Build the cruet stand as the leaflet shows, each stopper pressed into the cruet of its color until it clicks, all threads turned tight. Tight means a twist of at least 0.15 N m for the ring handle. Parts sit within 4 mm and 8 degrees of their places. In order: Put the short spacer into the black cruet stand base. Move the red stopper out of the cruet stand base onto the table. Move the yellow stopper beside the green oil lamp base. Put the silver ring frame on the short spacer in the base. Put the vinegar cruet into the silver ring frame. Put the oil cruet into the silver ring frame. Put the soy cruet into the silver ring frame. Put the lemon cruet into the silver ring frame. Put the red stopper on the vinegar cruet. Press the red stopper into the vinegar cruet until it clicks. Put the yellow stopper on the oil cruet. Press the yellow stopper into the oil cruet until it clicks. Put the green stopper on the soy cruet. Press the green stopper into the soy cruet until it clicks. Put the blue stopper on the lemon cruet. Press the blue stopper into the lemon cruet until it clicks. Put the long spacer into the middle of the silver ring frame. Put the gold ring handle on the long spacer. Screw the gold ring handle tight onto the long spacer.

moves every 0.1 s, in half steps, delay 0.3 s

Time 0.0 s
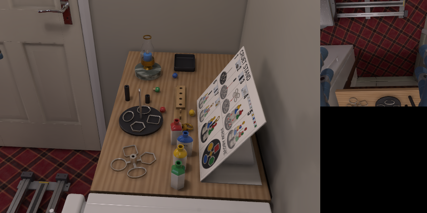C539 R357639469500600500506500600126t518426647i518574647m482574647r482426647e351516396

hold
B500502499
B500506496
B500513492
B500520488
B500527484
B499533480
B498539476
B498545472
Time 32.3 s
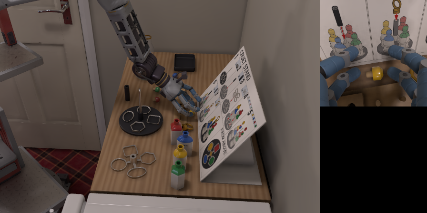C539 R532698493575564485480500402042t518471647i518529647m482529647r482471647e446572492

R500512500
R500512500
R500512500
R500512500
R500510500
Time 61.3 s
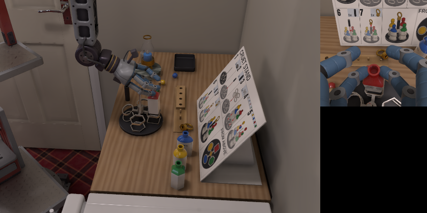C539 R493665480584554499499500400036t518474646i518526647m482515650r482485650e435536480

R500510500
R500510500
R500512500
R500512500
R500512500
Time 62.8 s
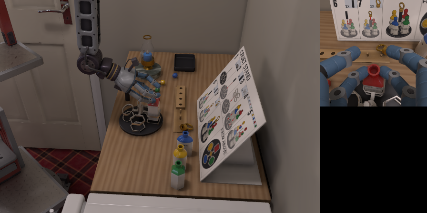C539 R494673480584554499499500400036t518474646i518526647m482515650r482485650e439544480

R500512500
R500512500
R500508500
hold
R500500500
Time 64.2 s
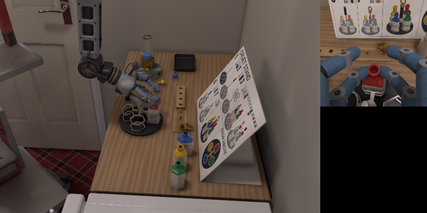C539 R494677480584554499499500400036t518474646i518526647m482515650r482485650e441548481

Rm500500498r500500498
Rm500496498r500503498
Rm500496498r500504498
hold
Rm500499499
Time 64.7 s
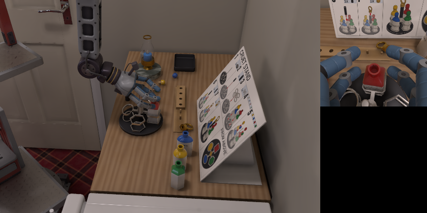C539 R494677480584554499499500400036t518474646i518526647m482529649r482472649e441548481

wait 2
R500492500m500501499r500498499
R499480498500502500500
R501458493m500501500
R505440484499502498500r500499500
R512424465501504497500
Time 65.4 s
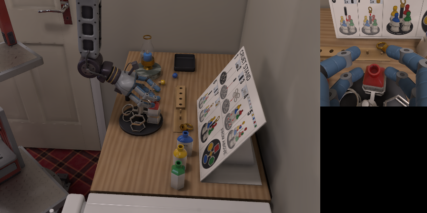C539 R494676480584554499499500400036t518474646i518526647m482525647r482475647e441547481

R515420445501506497500
R521426422500508496500
R525440407500508496500
R529460394499508494500
R532478385499508494500
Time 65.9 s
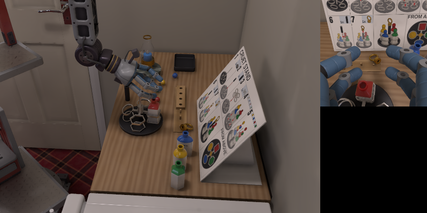C539 R496659472585552496495500400036t518474646i518526647m482526647r482474646e434533475

R532504381499508494500
R532524385500508496500
R529546398500508496500
R526560413500508496500
R521566436498506496500
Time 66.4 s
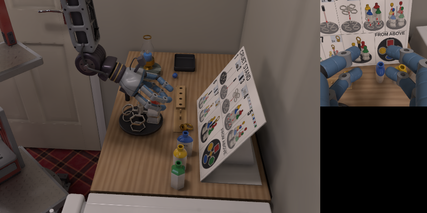C539 R504653444587548490488500401036t518474646i518526647m482526647r482474646e431528455

R518560455498504496500
R515546477
R510530488
R505514497
hold
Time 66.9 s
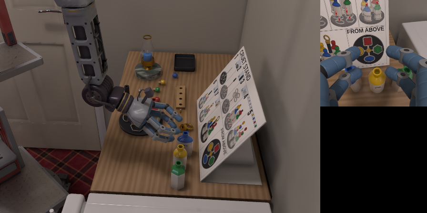C539 R510667426588546485484500401036t518474646i518526647m482526647r482474646e438544440

hold
hold
R503506501
R505512502
R511524499
R514532497
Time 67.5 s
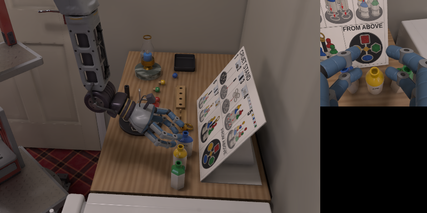C539 R511670426588545485483500401036t518474646i518526647m482526647r482474646e439548439

R518538496
R516536496
R512528496
R508518498
R504510498
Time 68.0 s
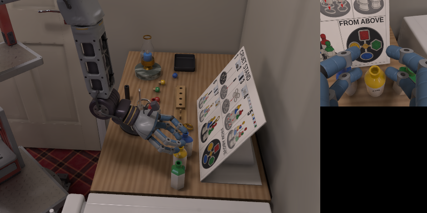C539 R514677425588545485483500401036t518474646i518526647m482526647r482474646e442555439

hold
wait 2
Rm500490500r500510500
Rm500486501r500513501
Rm500486500r500513501
Rm500489499r500512500
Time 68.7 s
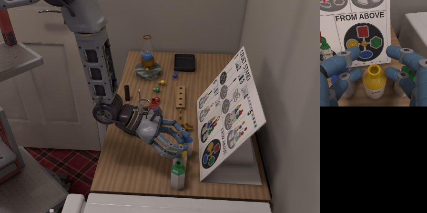C539 R516681425588545485483500401036t518474646i518526647m482526647r482474646e443559438

Rm500487497r500513498
Rm500482496r500517496
Rr500518495
hold
hold
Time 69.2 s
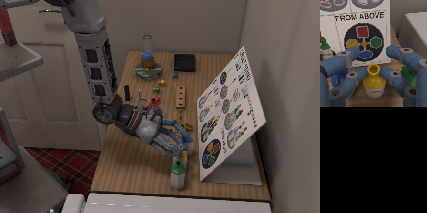C539 R516681425588545485483500401036t518474646i518526647m482515648r482484649e443559438

Rm500482493
hold
hold
R501492502
R501478502
R505452506500502500500
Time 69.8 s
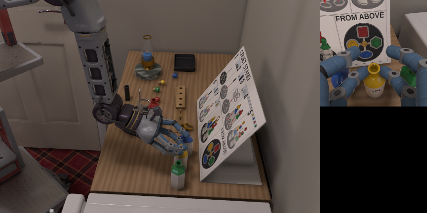C539 R516680425588545485483500401036t518474646i518526647m482515650r482485650e443559438

R508428512500506500500
R513402525500512500500
R513388538498516501500
R512382555498518501500
R506384566500520500500
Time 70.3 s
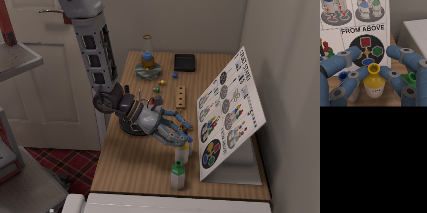C539 R517670426587545483481500402036t518474646i518526647m482515650r482485650e441551441

R499392579499520498500
R490400592499520498500
R480418602500520500500
R471434611502520499500
R460460616502520499500
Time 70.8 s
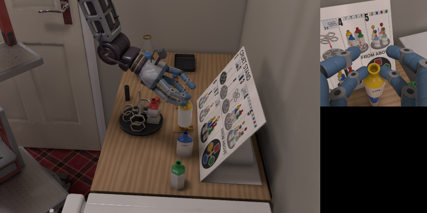C539 R518641442584545469465499406036t518474646i518526647m482515650r482485650e431527460

R452482618500520500500
R444508615500522500500
R438530609501522502500
R432554597501520502500
R430572584500520500500
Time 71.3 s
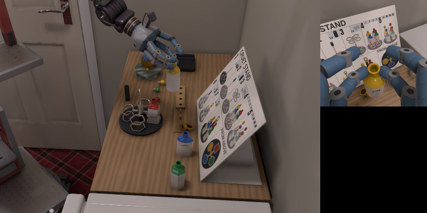C539 R508630470577545455450500413036t518474646i518526647m482515650r482485650e420516483

R433588567500520500500
R438598551498520501500
R447594533498518501500
R457582522500514500500
R473558509
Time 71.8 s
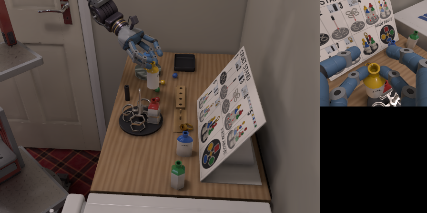C539 R491646491568545443435500424036t518474646i518526647m482515650r482485650e419527507

R487538504500504500500
R495518503
hold
hold
hold
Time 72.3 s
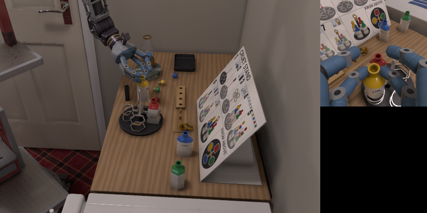C539 R483662495563545436429500430036t518474646i518526647m482515650r482485650e422542519

R502500499
R502504499
R502506499501500502500
R503506501
R503506501
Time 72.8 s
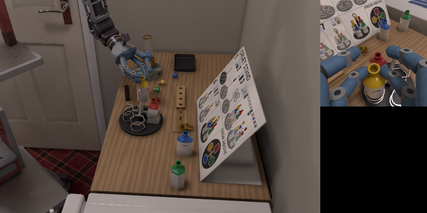C539 R483663495563545436429500430036t518474646i518526647m482515650r482485650e423543520

R500508500
R500508500
R500506500
R500504500
R500502500
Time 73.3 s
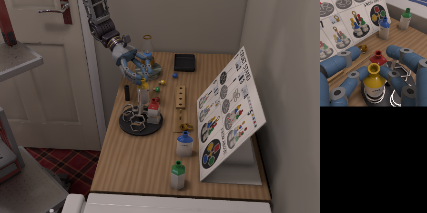C539 R483665495562545436429499430036t518474646i518526647m482515650r482485650e423544520

R500502500
R500504500
R500506500
R500508500
R500510500
